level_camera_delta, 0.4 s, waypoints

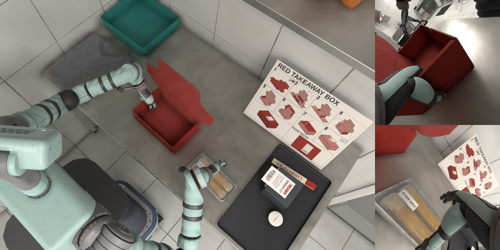R 116 1123 265, 10 99 -10, 72 0 69, 81, tips 12 -21 98, 18 99 98, 3 100 99. L -173 1168 604, -6 100 6, -75 -8 65, 4, tips 14 -31 104, 19 -47 104, 4 -49 104. Base. Camera 1185, 1 92 40, 100 -1 0

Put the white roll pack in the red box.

R500544500501501500500t500500500i500500500m500500500 L500501500500500500496t503478490i497513495m500505497 B500500500
